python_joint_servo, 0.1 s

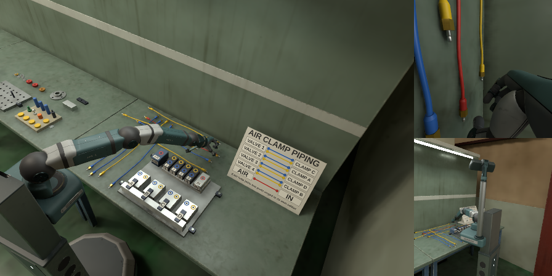R joints 34 84 38 3 -58, 742 -480 39, 10 -68 -72, 99 15 0, 15, tips 17 25 107, 17 69 107, 6 43 74. Torso joints 698. Base. Camera -281 -746 1156, 68 23 -70, 40 -91 9
arm.servo_j([0.589, 1.469, 0.667, 0.051, -1.010])
arm.gripper.move(0.015)
arm.move_thumb(0.017, 0.025, 0.107)
arm.move_index(0.017, 0.069, 0.107)
arm.move_middle(0.006, 0.043, 0.074)
torso.move(0.698)
base.move(0.000, 0.000, 0.000)

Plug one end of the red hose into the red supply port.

arm.servo_j([0.588, 1.479, 0.662, 0.042, -1.011])
arm.move_thumb(0.017, 0.026, 0.106)
arm.move_middle(0.007, 0.043, 0.074)
